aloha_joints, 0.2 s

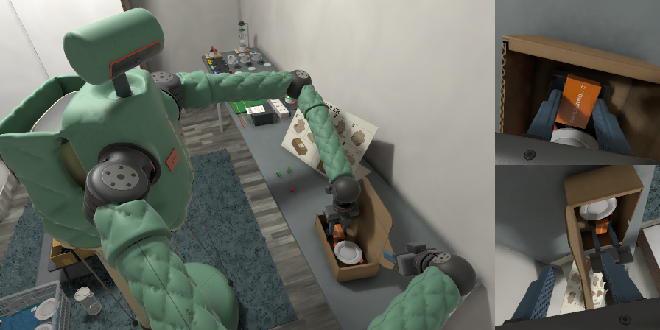R joints 64 53 -67 94 116 -72 -67, 801 -234 208, -11 71 -69, -99 -15 0, 56. L joints 82 26 -105 103 77 -74 -1, 696 -20 44, 0 0 -100, 99 16 0, 39. Torso joints 732. Base. Camera 424 -737 989, -5 76 -65, 100 2 -5
[1.425, 0.453, -1.832, 1.803, 1.347, -1.287, -0.013, 0.35, 1.120, 0.924, -1.169, 1.643, 2.026, -1.252, -1.173, 0.50, 0.732, 0.000, 0.000, 0.000]

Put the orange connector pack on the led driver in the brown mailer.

[1.424, 0.452, -1.833, 1.802, 1.347, -1.286, -0.013, 0.49, 1.120, 0.924, -1.169, 1.643, 2.026, -1.252, -1.173, 0.50, 0.732, 0.000, 0.000, 0.000]
